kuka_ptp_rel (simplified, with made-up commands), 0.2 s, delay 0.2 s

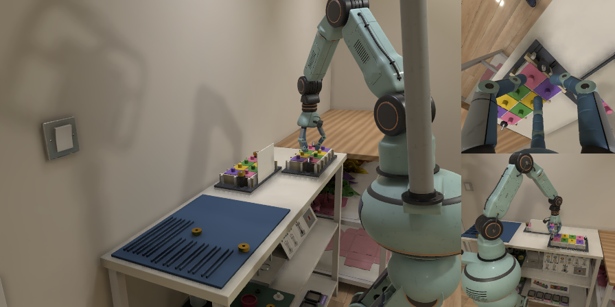R joints 40 28 110 6 36 -59, 342 -310 119, 0 -2 -100, 97 24 -1, 44, tips 0 -30 147, 26 15 146, -26 14 147. Torso joints 286. Base. Camera -110 1157 537, 47 -84 -28, -88 -48 -4

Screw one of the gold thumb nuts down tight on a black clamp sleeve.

PTP_REL {A1 -5.49, A2 -2.02, A3 3.17, A4 -0.30, A5 -1.21, A6 -0.54}
GRIP(44.2)
